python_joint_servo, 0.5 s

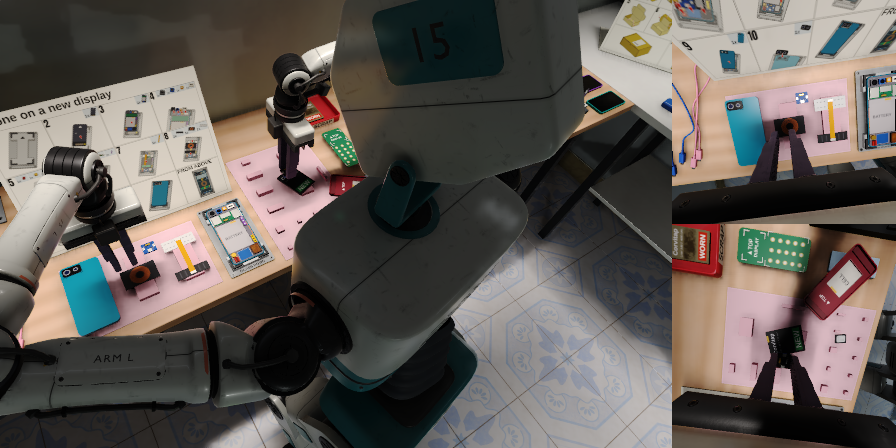R joints 116 28 -115 104 -70 73 -11, 434 -111 890, 0 1 -100, -98 20 0, 24. L joints 117 58 -115 107 -77 84 -147, 438 295 899, 0 0 -100, -21 -98 0, 18. Torso joints 288. Base. Camera -91 364 1665, 35 -47 -81, -69 -71 12
right.servo_j([2.022, 0.496, -2.012, 1.814, -1.221, 1.279, -0.187])
right.gripper.move(0.024)
left.servo_j([2.035, 1.013, -2.010, 1.868, -1.349, 1.466, -2.560])
left.gripper.move(0.018)
torso.move(0.288)
base.move(0.000, 0.000, 0.000)

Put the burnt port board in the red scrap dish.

right.servo_j([2.002, 0.702, -2.056, 1.663, -1.259, 1.355, -0.517])
right.gripper.move(0.019)
